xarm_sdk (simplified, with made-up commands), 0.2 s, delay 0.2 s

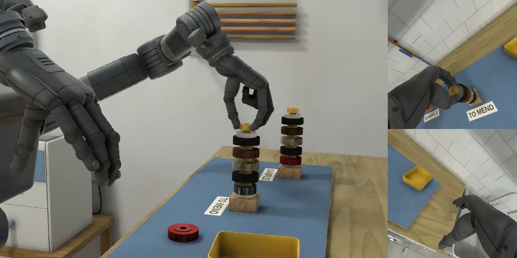R 469 -381 1082, 0 0 -100, 100 0 0, 96, tips 15 -12 123, 21 106 124, 4 106 125, -13 107 122, -28 104 102. L 594 119 1060, 0 0 -100, -100 -5 0, 20, tips 15 -28 124, 24 -62 125, 6 -65 125, -10 -41 58, -21 -40 52. Camera 766 -897 1233, -26 95 -18, 96 27 1
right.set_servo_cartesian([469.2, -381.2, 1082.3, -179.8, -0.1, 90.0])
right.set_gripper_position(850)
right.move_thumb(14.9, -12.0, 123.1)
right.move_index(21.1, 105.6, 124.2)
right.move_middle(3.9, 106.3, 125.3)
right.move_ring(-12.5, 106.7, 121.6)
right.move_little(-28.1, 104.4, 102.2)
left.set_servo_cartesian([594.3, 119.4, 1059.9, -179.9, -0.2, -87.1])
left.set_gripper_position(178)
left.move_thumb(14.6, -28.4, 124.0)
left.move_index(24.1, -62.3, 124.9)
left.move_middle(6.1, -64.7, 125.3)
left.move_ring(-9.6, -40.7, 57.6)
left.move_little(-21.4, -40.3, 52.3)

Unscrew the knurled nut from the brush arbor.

right.set_servo_cartesian([469.3, -381.2, 1082.5, -179.8, -0.1, 90.0])
left.set_servo_cartesian([594.7, 117.9, 1059.2, -180.2, 0.1, -32.1])
left.set_gripper_position(45)
left.move_thumb(18.6, -52.3, 116.0)
left.move_index(22.2, -52.1, 121.3)
left.move_middle(6.1, -52.7, 120.3)
left.move_ring(-10.6, -41.7, 56.7)
left.move_little(-21.4, -41.3, 51.3)
